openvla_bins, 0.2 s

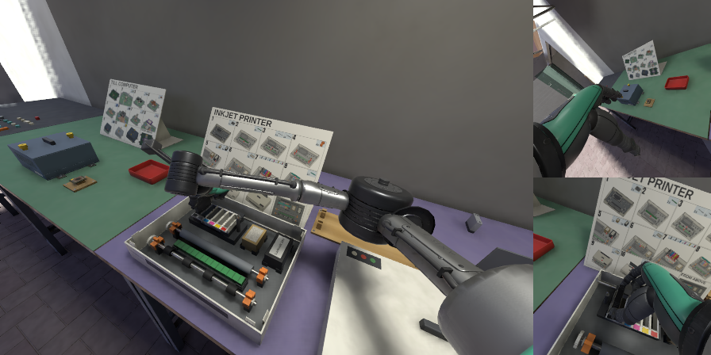R -176 56 528, -38 63 67, 46 -50 73, 30, tips 16 13 124, 15 73 125, 6 45 63, -10 43 56, -22 42 51. L -523 -86 189, -18 60 78, 30 79 -54, 96, tips 15 12 123, 21 -106 124, 4 -106 125, -13 -107 122, -28 -104 102. Base. Camera 440, 6 -83 -55

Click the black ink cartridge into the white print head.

128 130 129 128 128 128 40 128 128 128 128 128 128 128 128 128 128 128 128 128 128 128 128 128 128 128 128 128 255 128 128 128 128 128 128 128 128 128 128 128 128 128 128 128 128 128 128
